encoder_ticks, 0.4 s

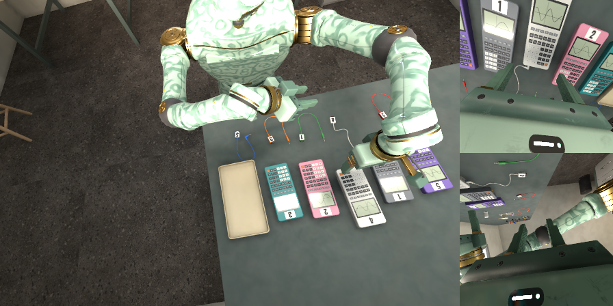R joints 119 2 -57 78 -88 85 -58, 533 169 972, -32 81 -49, -93 -37 -1, 40. L joints 144 33 -102 57 152 -130 80, 712 302 881, 1 1 -100, 16 -99 -1, 87. Torso joints 31. Camera 883 18 1481, -37 -12 -92, 4 99 -14
3406,2069,1402,2933,1050,3013,1386,40,3686,2424,890,2701,3783,574,2957,87,31

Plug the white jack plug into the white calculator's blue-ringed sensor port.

done
